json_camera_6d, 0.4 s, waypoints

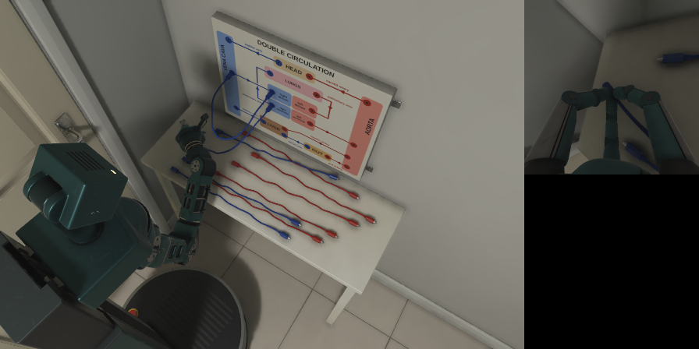R -264 -156 1479, -20 -33 92, 43 81 39, 6, tips 0 -10 150, 10 6 151, -10 6 151. Base. Camera 1262, -2 -50 -87
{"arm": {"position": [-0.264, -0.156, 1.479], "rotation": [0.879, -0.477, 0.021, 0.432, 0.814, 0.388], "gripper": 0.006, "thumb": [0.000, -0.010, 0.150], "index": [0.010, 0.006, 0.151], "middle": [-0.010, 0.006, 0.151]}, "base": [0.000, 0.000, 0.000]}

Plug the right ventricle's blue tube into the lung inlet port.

{"arm": {"position": [-0.275, -0.171, 1.446], "rotation": [0.807, -0.541, -0.235, 0.588, 0.771, 0.244], "gripper": 0.000, "thumb": [0.000, -0.008, 0.149], "index": [0.006, 0.003, 0.148], "middle": [-0.006, 0.003, 0.148]}, "base": [0.000, 0.000, 0.000]}
